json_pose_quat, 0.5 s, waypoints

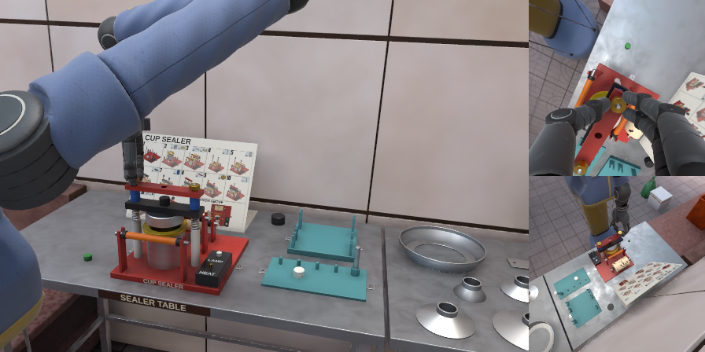R 596 -123 259, 0 0 -100, 91 42 0, 18, tips 0 -22 177, 15 18 177, -15 20 178. Base. Camera -452 -700 659, 93 20 -32, 22 -97 4
{"arm": {"position": [0.596, -0.123, 0.259], "rotation": [0.003, 0.538, 0.843, -0.001], "gripper": 0.018, "thumb": [0.000, -0.022, 0.177], "index": [0.015, 0.018, 0.177], "middle": [-0.015, 0.020, 0.178]}, "base": [0.000, 0.000, 0.000]}

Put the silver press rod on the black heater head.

{"arm": {"position": [0.599, -0.146, 0.327], "rotation": [0.002, 0.542, 0.841, 0.000], "gripper": 0.033, "thumb": [0.000, -0.028, 0.177], "index": [0.015, 0.027, 0.178], "middle": [-0.015, 0.027, 0.178]}}
